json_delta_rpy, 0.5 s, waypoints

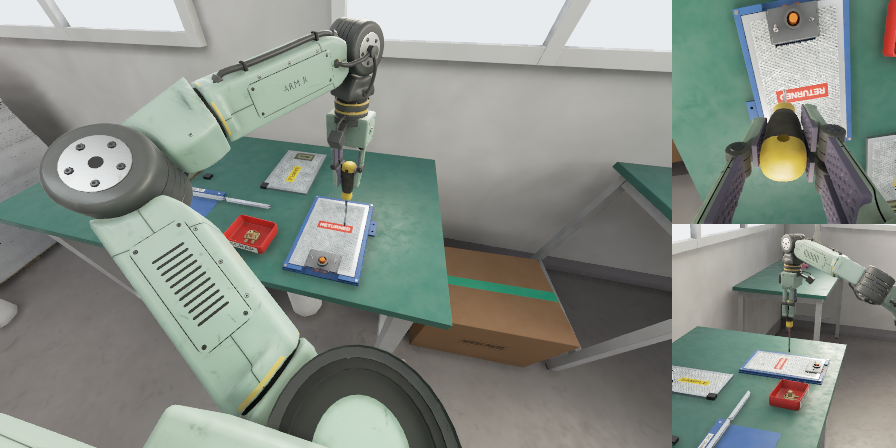R 672 92 217, 0 0 -100, 18 98 0, 31. Base. Head 13 47. Camera 234 18 530, 67 16 -73, 23 -97 0

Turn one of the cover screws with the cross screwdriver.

{"arm": {"position": {"x": -58.1, "y": 5.8, "z": 0.6}, "rotation": {"roll": 0.1, "pitch": 0.1, "yaw": 63.7}, "grip": 0.18}, "base": {"forward": -0.1, "left": 0.0, "turn_left": 0.0}}
